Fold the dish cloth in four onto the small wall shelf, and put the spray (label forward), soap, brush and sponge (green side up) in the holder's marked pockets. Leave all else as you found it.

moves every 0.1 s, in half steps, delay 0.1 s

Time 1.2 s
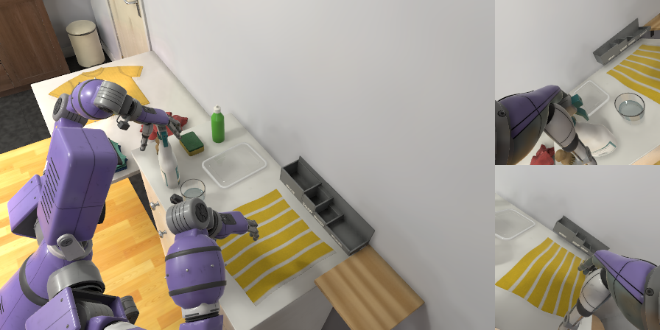C548 R493706372500600500587500549096t515488623i521606624m504606625r487607622e480689292 L437698455500600500413500451096t515512623i521394624m504394625r487393622e363690479

hold
R500494500 L500496500
R499482498e510504510 L499482498e518502505
R497466500e515498519 L499466498e529496507
R500454500e514486520 L500454500e532486504
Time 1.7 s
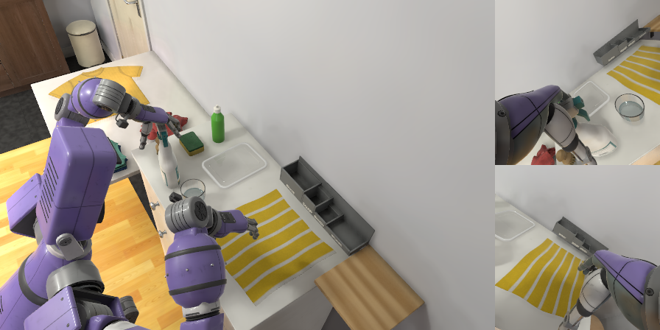C548 R493703372500600500587500549096t515488623i521606624m504606625r487607622e480689292 L436695454500600500413500451096t515512623i521394624m504394625r487393622e364690480

R500442500e509474520 L500442500502500499500e533476502
R500446500502500499500e504470517 L497444500e526472499
R500452500e501468509 L499452498e518468497
R500458500e500466507 L500458500e513468498
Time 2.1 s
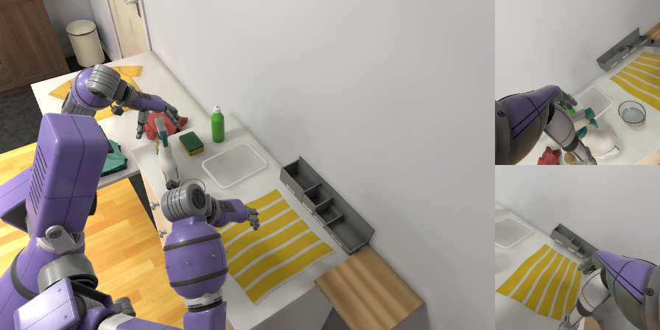C548 R493692372501600501587499549096t515488623i521606624m504606625r487607622e482684296 L436684454501600501413501451096t515512623i521394624m504394625r487393622e371685480

R498452501e500462510 L500452500e515466497
R500454500e499462508 L500454500e514466495
R500456500e497464507 L502456499e511466495
R502466499498500501500e499472508 L503466500e505470497
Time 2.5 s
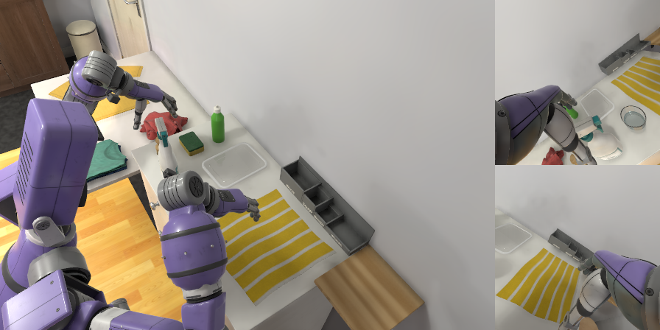C548 R493683372501600501587499549096t515488623i521606624m504606625r487607622e482677298 L436674454501600501413501451096t515512623i521394624m504394625r487393622e373678479

R501480502e498478504 L501478502498500501500e494474499
R502492503e498490501 L502492503e494482499
R503502500
hold
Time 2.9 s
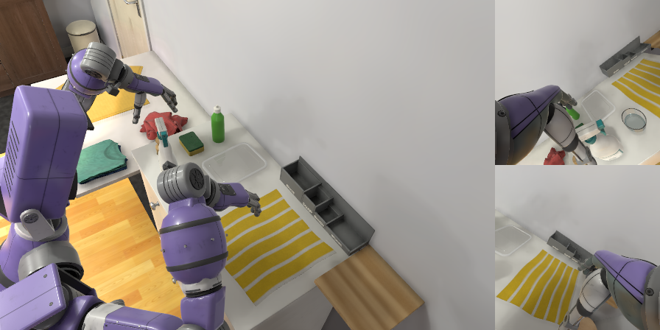C548 R493679372500600500587500549096t515488623i521606624m504606625r487607622e482672298 L437671455500600500413500451096t515512623i521394624m504394625r487393622e373673479

R499498498500500500500
L499498498
R498498501
Lr500502500
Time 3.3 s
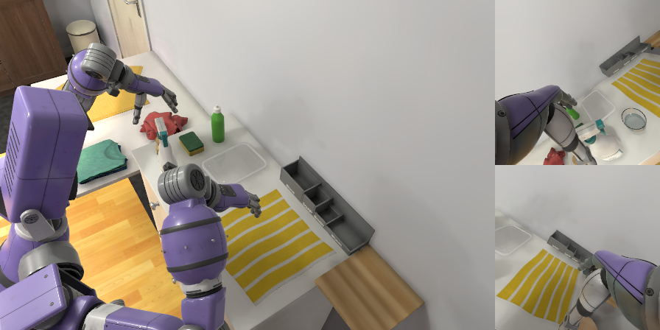C548 R493679372500600500587500549096t515488623i521606624m504606625r487607622e482673298 L437671455500600500413500451096t515512623i521394624m504394625r487393622e373674479

Li501500500m501500500r500520501
Li502500500r501552487
Lm502500500r502563458
Li502500500r502544447
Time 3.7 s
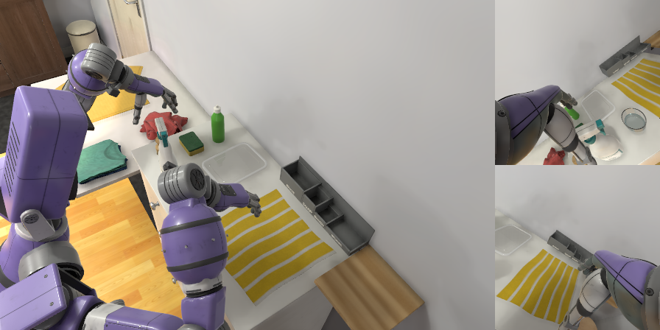C548 R493679372500600500587500549096t515488623i521606624m504606625r487607622e482673299 L437671455500600500413500451096t515512623i523395624m505394625r488444609e373673479

Lr502516459
Lr501502485
Lr500500494
hold
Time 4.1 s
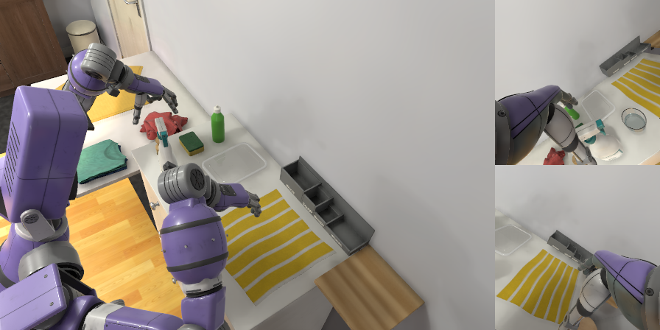C548 R493679372500600500587500549096t515488623i521606624m504606625r487607622e482673299 L437671455500600500413500451096t515512623i524395624m506394625r490461569e373673479

Rr500499500 Lr500499497
Ri501500500m501500500r500480501
Ri502500500m502500500r501448487
Rr502437457
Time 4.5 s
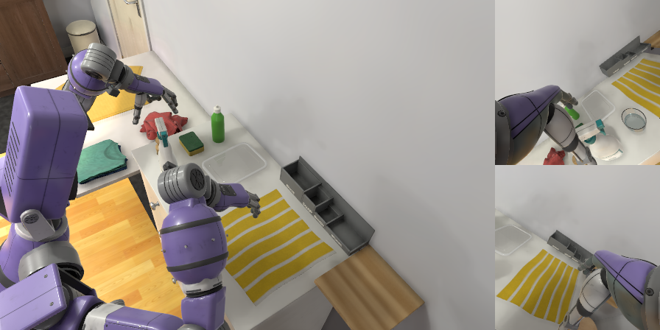C548 R493679372500600500587500549096t515488623i522605624m504606625r487595623e482673299 L437671455500600500413500451096t515512623i524395624m506394625r490460566e373673479

Ri502500500r502456447
Rr502484459
Rr501498485
Rr500500494
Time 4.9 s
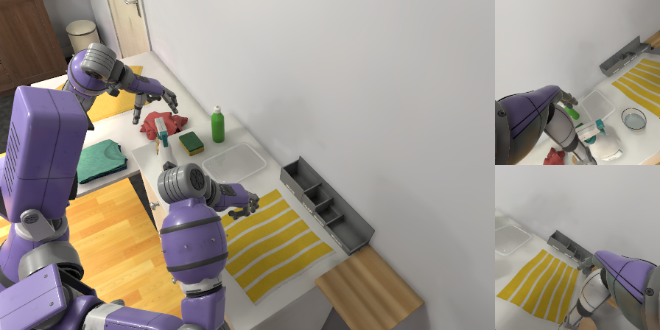C548 R493679372500600500587500549096t515488623i524605624m506606625r490540570e482673299 L437671455500600500413500451096t515512623i524395624m506394625r490460566e373673479

R500502500t500502501i500494501m500497500 Lt500497501i500506501m500503500
R504510502505500504500t500508501i500489501m500492500 L500500503502502499500t500492501i500511501m500508500
R508522504512500506500t500511501i500486501m500488500e492514474 L500502507504506495500t500488501i500514501m500512500e478500503
R509538506521498510500t500512501i500488500m500488500e491524455 L498506511505512489500t500489501i500512500m500512500e456504506
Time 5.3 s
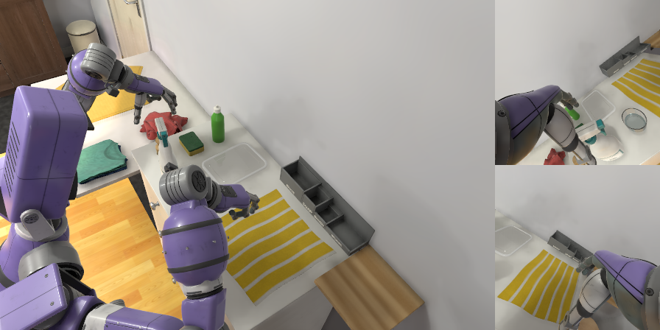C548 R493681373498600502587500549091t515493624i524597626m506601625r490540566e482674298 L437671455501600501412501452091t515507624i524403626m506399625r490460566e373674479

R511552509528498512500t500512500i500490500m500488500e487540446 L498508514507514485500t500488500i500511500m500512500e440504505
R514564510533498516500t500511500i500496500m500489500e487560446 L497512517507516485500t500488500i500504500m500512500e439510506
R515566511533498516500t500505500i500497500m500495500e483564448 L499508516507516485500i500504500m500505500e449516504
R518566512534498518500i500499500m501500500 L499506513505512489500t500496500i500503500m500505500e463518503
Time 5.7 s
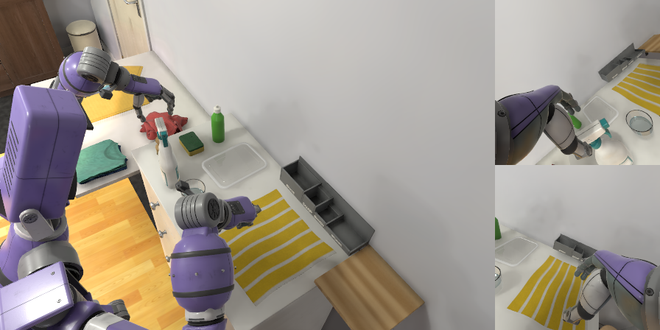C548 R496693376488596524587498550063t515508624i524586626m506586625r490540566e479685286 L437673458512599505408513463061t515491625i524414626m506415625r490460566e360676480

R516566513536498516500t500509500i500494500m500497500r500500499 L499504508504508492500t500497500i500503500e474510501
R515564511533500516500t500502500i500499500m500498500r501500500 L498502504t501485499i499508500m500509499r500500498
R514560510529500514500t500507500i500497500m500495500r500500499 Lt500497500i500502500m500502500r500501500
R511546509522500511500t500497500i500502500m501500500r500500501 Lt500502500i500499500m500499500r500500501
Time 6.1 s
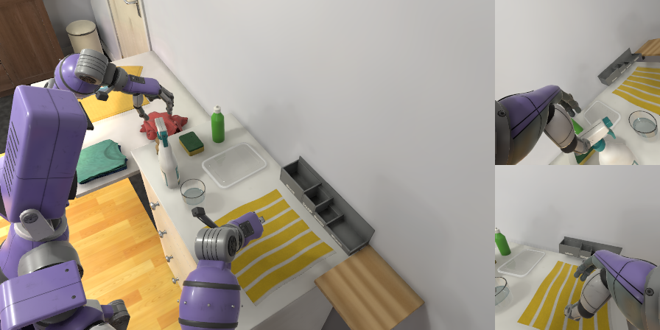C548 R498704379478588543586497550057t515512625i524583626m506584625r490540566e475692278 L437674460516599507407517467047t516483624i523420626m506420625r490460565e357677480

R508530504517500507500m500501500 Lr500500501
R504514502 Li500498500
hold
hold
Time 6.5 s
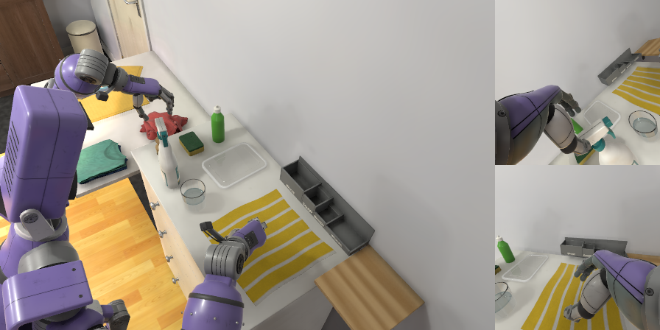C548 R499710380474582551586496550060t515510625i524584626m506584625r490540566e471696274 L437674460516599506407517467055t515488625i524418626m506417625r490460566e357677480

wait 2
R495496503502500503500
R486490512508500509500
R474482525516500520500
R460470537524498532500e507496510
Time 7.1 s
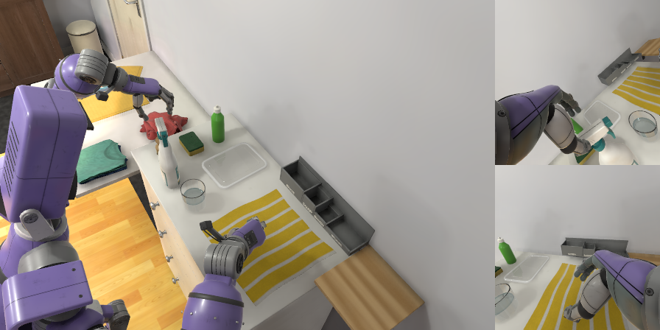C548 R498709381472580553587497550060t515509625i524584626m506585625r490540567e472696274 L437674460516599506407517467056t515488625i524418626m506417625r490460566e357677480

R448456548531498544500e509492513
R437442553534500556500e511492516
R429426559539500570500e514494520
R427414556540498582500e515494521
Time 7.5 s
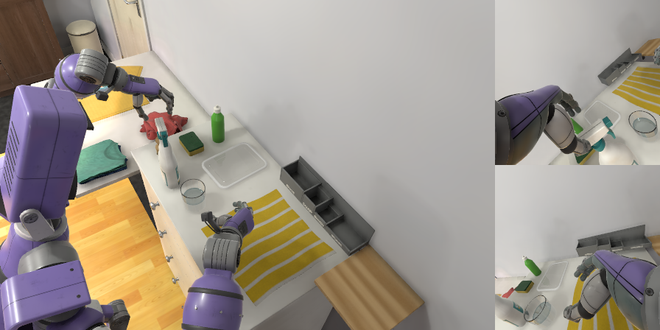C548 R487699391451556567585512551060t515509625i524584626m506585625r490540567e473695276 L437673460516599507407517467056t515488625i524418626m506417625r490460566e357677480

R431398551540498596500e514490524
R435386547538498610500e517488527
R451382541535498620500e516486530
R466384536527494630500e517486532
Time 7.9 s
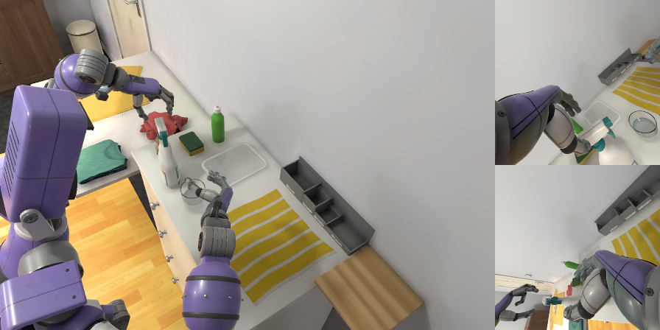C548 R472677402433496575564548560060t515509625i524584626m506585625r490540567e477693282 L437674460516599507407517467056t515488625i524418626m506417625r490460566e357677480

R485390530522492636500e516482533
R503406529514490643500e516480533
R519426531507490644500
R530452535498488645500
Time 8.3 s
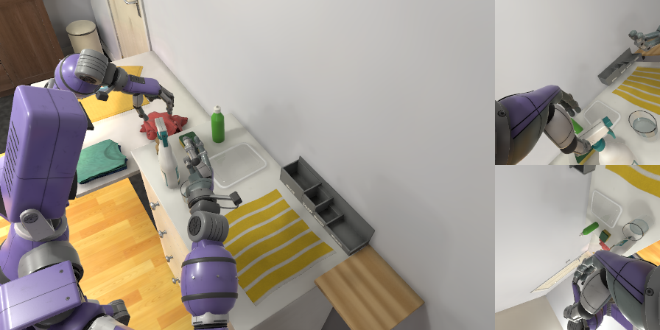C548 R469652409468432566500570572060t515509625i524584626m506585625r490540567e480689288 L437674460516599507407517467056t515488625i524418626m506417625r490460566e357677480

R533474538496490644500
R537500540492492642500
R532522539488494637500
R525540536486498627500e505466528
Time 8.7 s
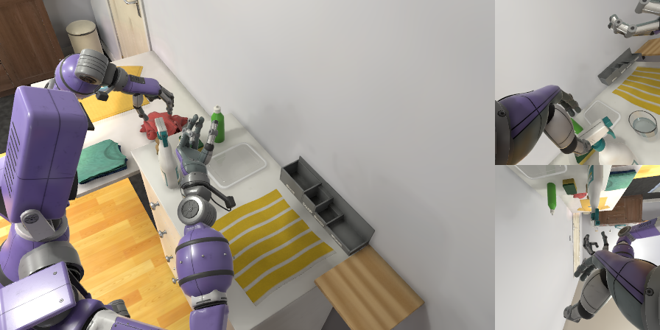C548 R479646417537437568436535568060t515509625i524584626m506585625r490540567e483684296 L437674460516599507407517467056t515488625i524418626m506417625r490460566e357677480

R517554532483502616500e504468527
R510558525484506604500e502468523
R504562519483508595500e502476520
R496556512486510581500e500472517
